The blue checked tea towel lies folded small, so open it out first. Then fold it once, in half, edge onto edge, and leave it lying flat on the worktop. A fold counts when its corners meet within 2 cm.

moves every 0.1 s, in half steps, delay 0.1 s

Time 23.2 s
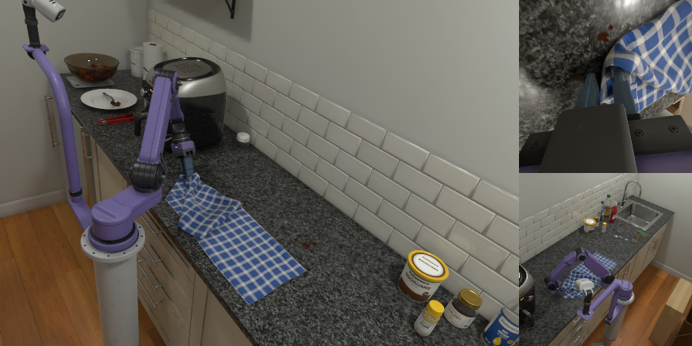C532 R468694544531587462555450432022e450595519

R487466515
R491476511
R496488506
hold
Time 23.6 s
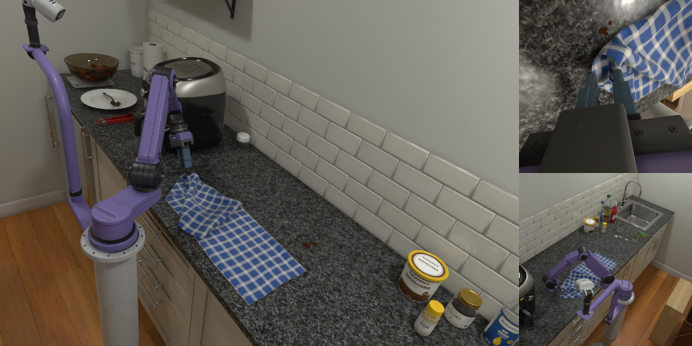C532 R466688547531587462555450432022e449594518

hold
hold
R513498487502504500500
R528496470508510501504
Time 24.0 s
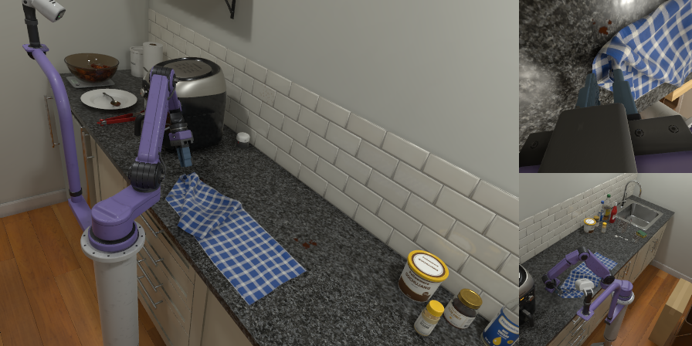C532 R466687547531587462554451432022e449594518

R545490449514518503500
R558486434518524503507
R567484426520528501500
R569484424520530501504e552466413
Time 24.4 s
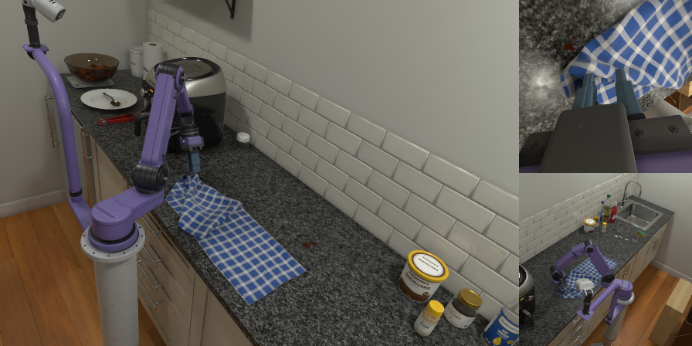C532 R477685535524591468544460419029e456587507

R569484424520530503500
R569484422520528503503
R567486422518528501500
R563486420516530501503
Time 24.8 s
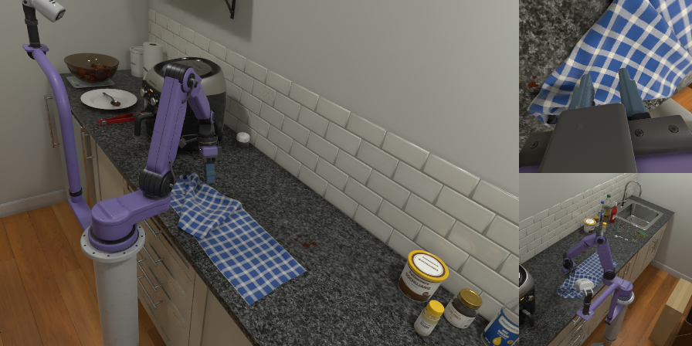C532 R493681518516596478525475407034e466580487

R556490413514530501500
R546494407510532501503
R541494402508532501500
R537496400506532500500
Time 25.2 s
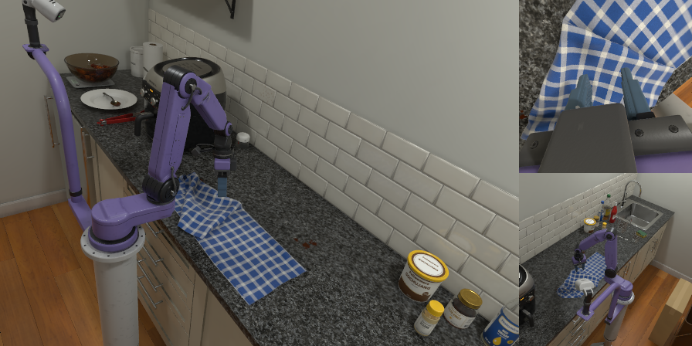C532 R505679498510598485501484401040e470577469

R535498400506532500500
R537498400506532500505
R537498400506534500500
R537500400506534500500
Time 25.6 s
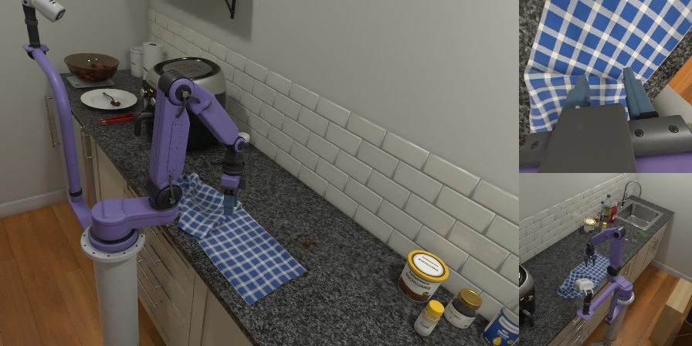C532 R513679476506599488477490403045e470576455

R537506400506532500500
R535514400506532500500
R535520402506532502500
R537522402504532500500
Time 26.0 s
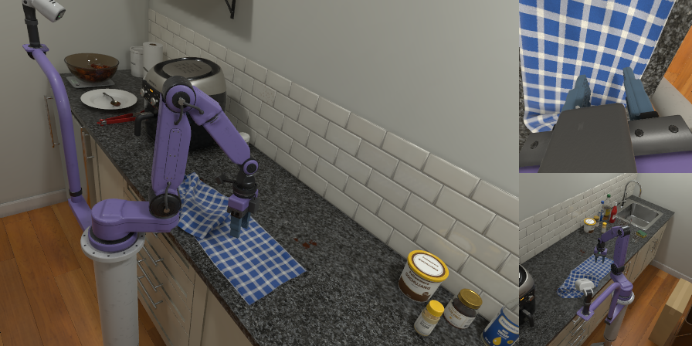C532 R522681454503600492453495412045e473576446

R537522402504532500500
R536522404506530500500
R536524406506530500500
R534522410504530500500
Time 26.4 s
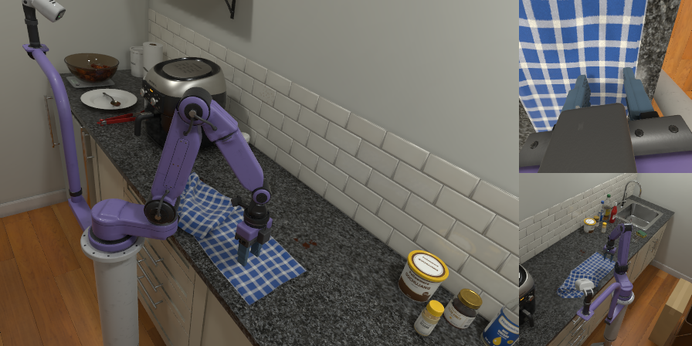C532 R530686432500600497433498425045e484577437

R527516430504524500500
R517510453502516500500
R508506476
R503502492500502498500
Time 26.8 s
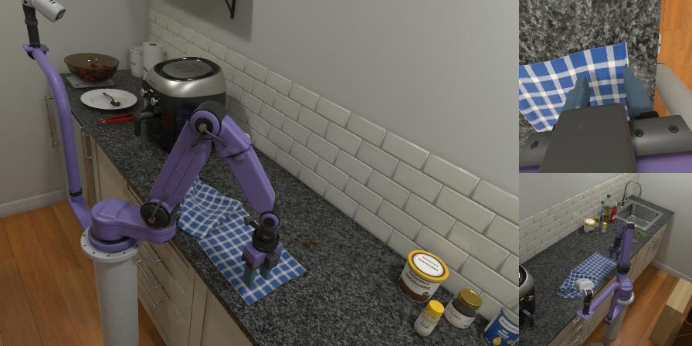C532 R535689418499600500422499437045e493580428

hold
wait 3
R500500502
hold
R500500502
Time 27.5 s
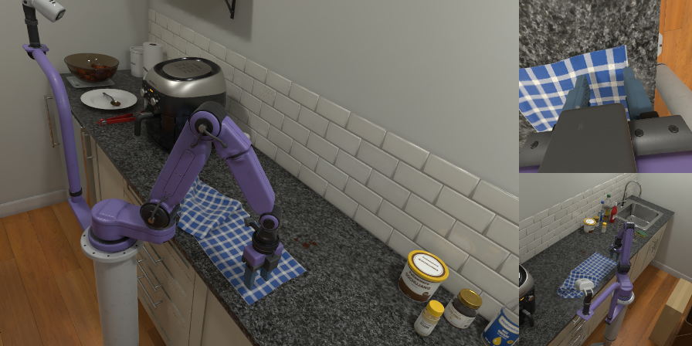C532 R535689418500600500422500437045e493580427

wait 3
R502506500
R504516500
R506528500
R506536500
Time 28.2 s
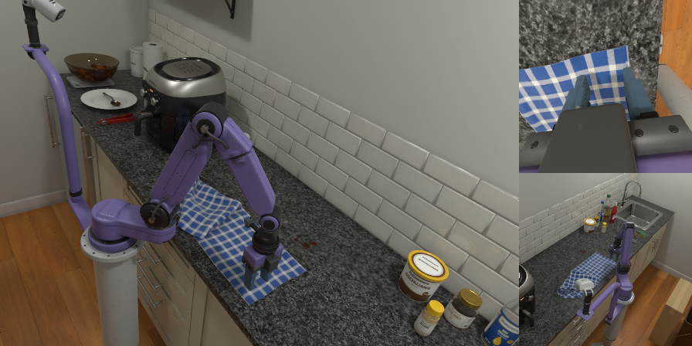C532 R536691418500600500422500437045e495581427

R504536500
R502530500
R502518500500498500500
R502510500
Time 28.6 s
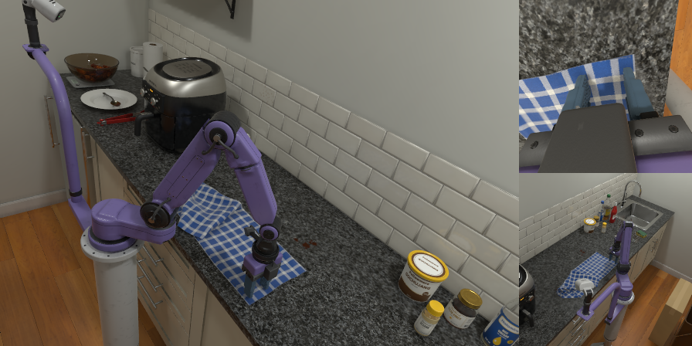C532 R537699418500600500422500437045e501584426

hold
hold
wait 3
R498500498
hold
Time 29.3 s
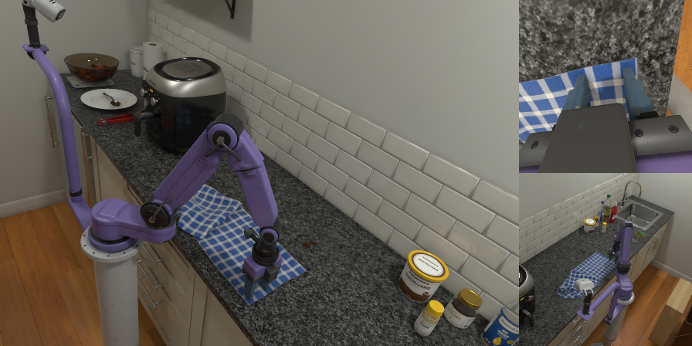C532 R537700418500600500423500437045e503585426

hold
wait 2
R500502500
R500504500
R500504500
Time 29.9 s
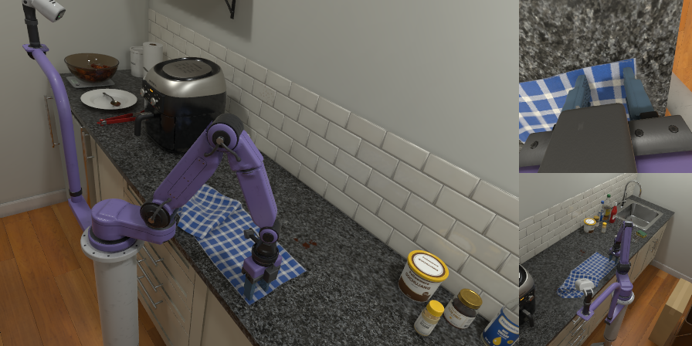C532 R537700418500600500423500437045e503585425

R500504500500500500490
hold
hold
hold
hold
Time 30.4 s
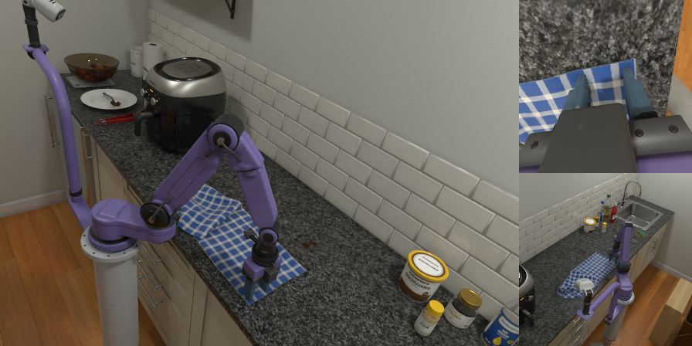C532 R537700418500600500423500437036e503585425

hold
R500502500500500502492
hold
R500504500
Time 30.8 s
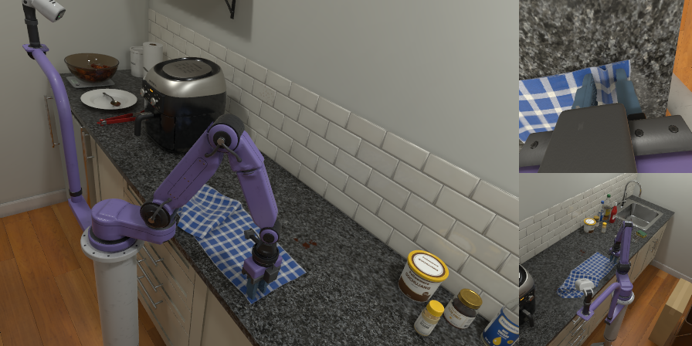C532 R537700418499600500423499437028e503585425

hold
R500504500500500500490
hold
hold
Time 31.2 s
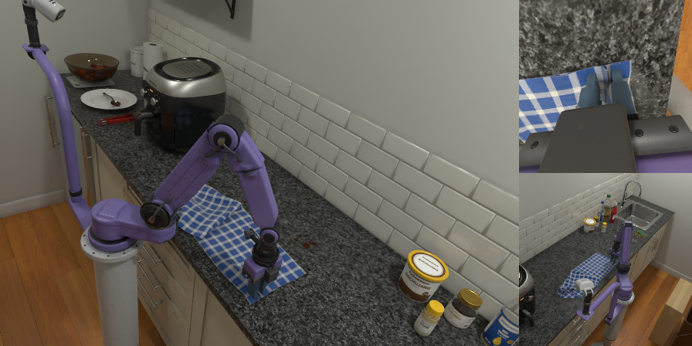C532 R537700418500600500423499437019e503585425

hold
R500502500500500500491
hold
R498504500
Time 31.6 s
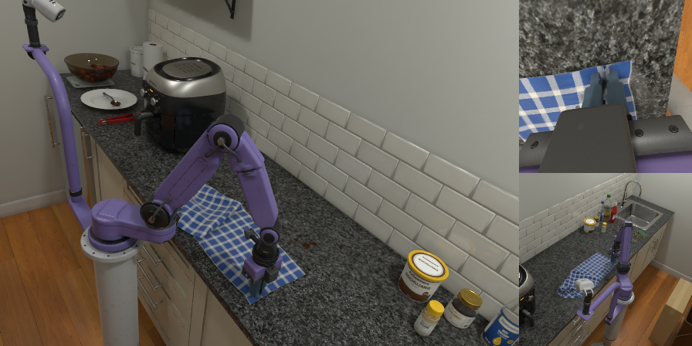C532 R537700418500600500423500437010e503585425

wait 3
R500504500502500500495
R500504500502500500495
R498504500500500500495
hold
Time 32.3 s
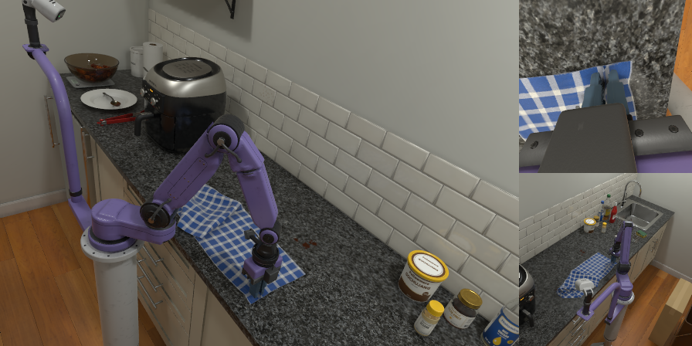C532 R537700418500600500423500437010e503585425

hold
hold
hold
R500502500
hold
R500504500
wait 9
R500502500
hold
hold
R500504500
hold
hold
hold
R500502500
hold
hold
R500504500
hold
hold
hold
R500502500
hold
hold
R500504500
hold
hold
hold
R500502500
hold
hold
R500504500
hold
hold
hold
R500502500
hold
hold
hold
hold
R502486504500500502500
R507466509498500504500
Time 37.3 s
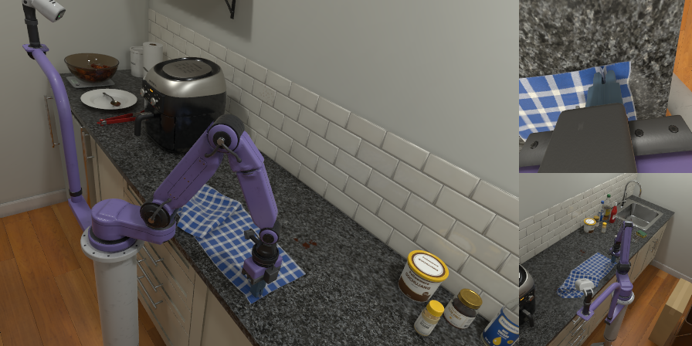C532 R537700418500600500423500437003e503585425

R521446515496500504500
R529432522496500504500
R526442524498500504500
R523462520498500504500
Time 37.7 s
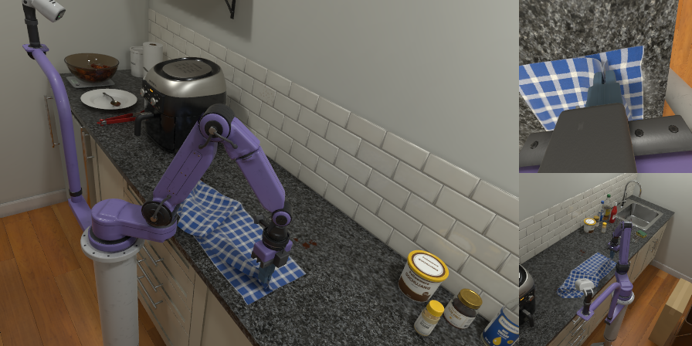C532 R541687422497600497423496437003e498582430

R513482511
hold
hold
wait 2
R509492509500500498500
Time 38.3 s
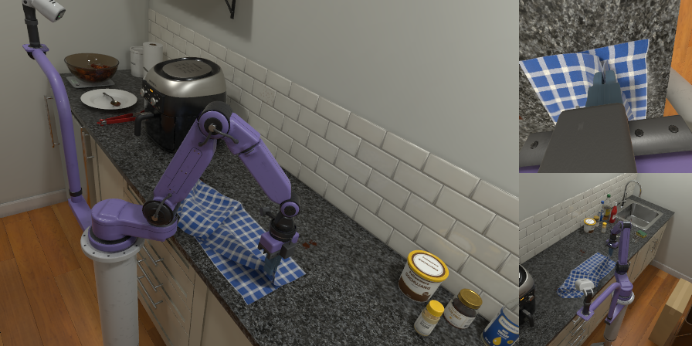C532 R544684424496600497423494437003e497581432

R525480522502500498500
R544468539
R559462550500502498500
R568466561500502500500
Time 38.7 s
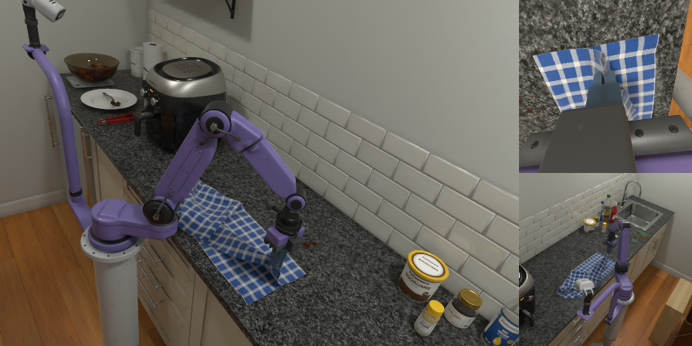C532 R549680429496600498423496437003e498582434

R572474565500500502500
R576484567498500502500
R576494567
R576504565498500502500
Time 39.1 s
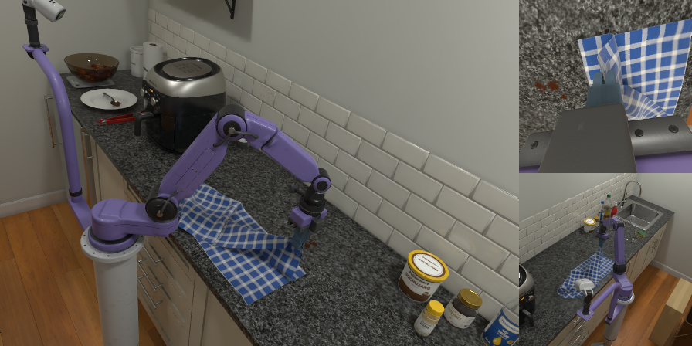C532 R565674443495600497422494438003e507587442

R576510565
R576520565
R572530563498500500500
R564540556498500502500
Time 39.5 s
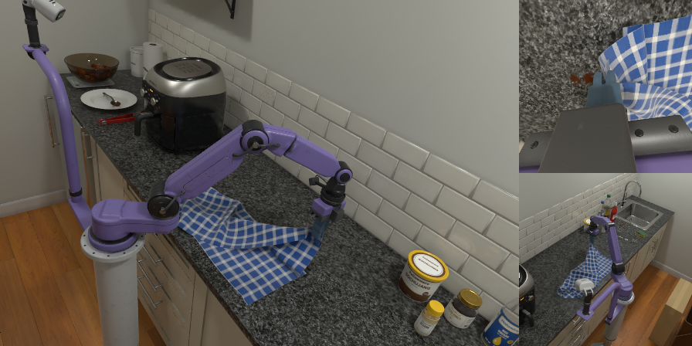C532 R581676458494600496422492438003e521599451

R559544548
R550548539500500500500
R540552533
R530552524498500500500
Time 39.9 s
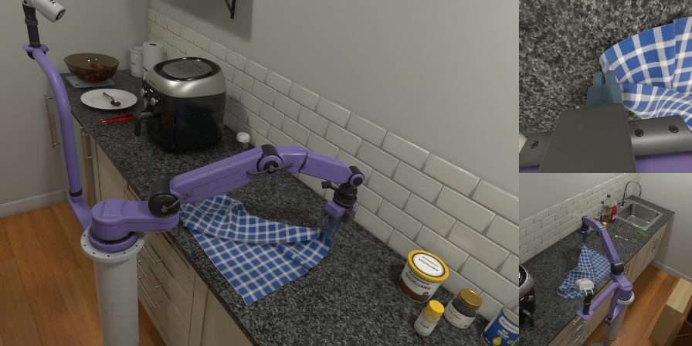C532 R594688470492599494422490438003e535624460

R519548515
R511538509
R508526505
R504514502
